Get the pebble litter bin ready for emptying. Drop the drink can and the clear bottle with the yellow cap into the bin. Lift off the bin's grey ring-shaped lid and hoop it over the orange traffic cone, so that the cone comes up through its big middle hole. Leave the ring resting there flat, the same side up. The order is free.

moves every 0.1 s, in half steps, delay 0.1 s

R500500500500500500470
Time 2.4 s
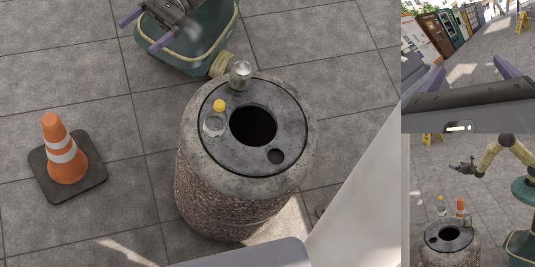C565 R477788449429507430432518571110e539718526

R508502499502498500500
R522504494506492500500
R539508489512486499500
R553512486516482497500
R567514483520478497500
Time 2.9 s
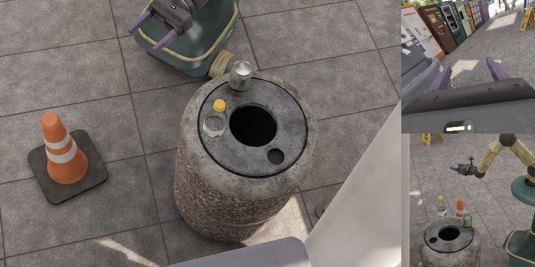C565 R484790447435513425426513566080e540716529

R575518481522474498500
R580518479524474498500
R580518479524474498500
R582518480524472496500
R582518480524472496500
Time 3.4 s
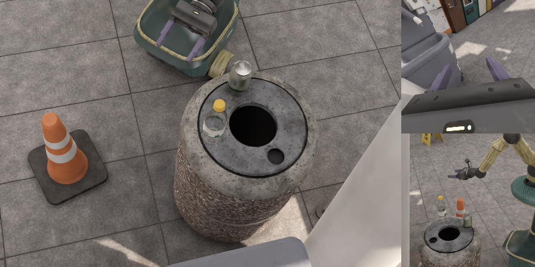C565 R506795441455532417412502548080e540712534

R579518481524474498500
R581518482524472498500e509496511
R581518484524472496500
R579518483524474496500
R579518483524474498500
